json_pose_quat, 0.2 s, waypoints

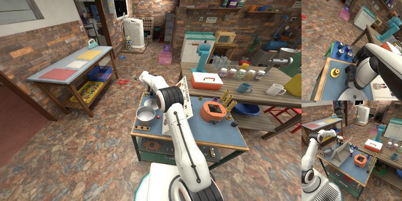R 825 262 46, 0 0 -100, 93 -36 0, 23, tips 24 36 155, 24 98 156, 9 61 105, -14 58 93, -30 55 85. Base. Camera 23 168 730, 70 9 -71, 13 -99 0
{"arm": {"position": [0.825, 0.262, 0.046], "rotation": [0.002, 0.826, 0.564, 0.000], "gripper": 0.023, "thumb": [0.024, 0.036, 0.155], "index": [0.024, 0.098, 0.156], "middle": [0.009, 0.061, 0.105], "ring": [-0.014, 0.058, 0.093], "little": [-0.030, 0.055, 0.085]}, "base": [0.000, 0.000, 0.000]}

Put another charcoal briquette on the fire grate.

{"arm": {"gripper": 0.015, "thumb": [0.025, 0.042, 0.155], "index": [0.024, 0.093, 0.156], "middle": [0.009, 0.062, 0.105], "little": [-0.030, 0.056, 0.084]}}
